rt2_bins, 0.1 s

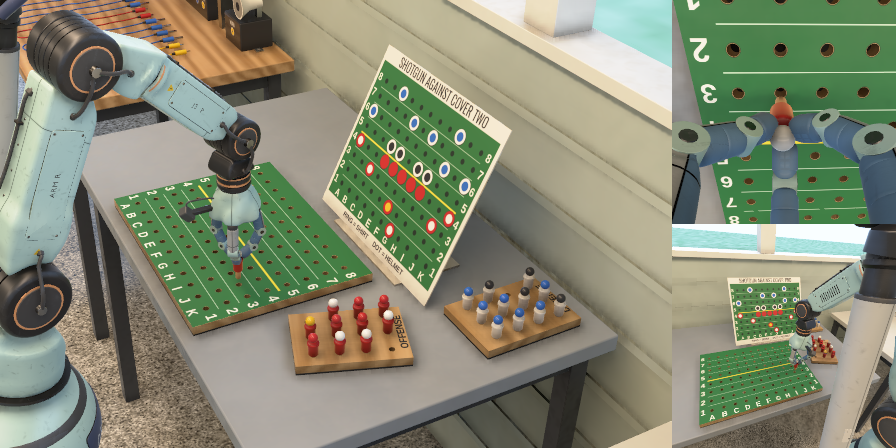R 310 196 89, 0 4 -100, 24 97 4, 9, tips 0 -13 144, 10 7 143, -10 7 143. Base. Camera 190 -1247 1092, 17 82 -55, 98 -20 1

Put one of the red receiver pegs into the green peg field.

0 128 128 118 128 128 128 230 128 128 128 128 128 128 128 128 128 128 128 128
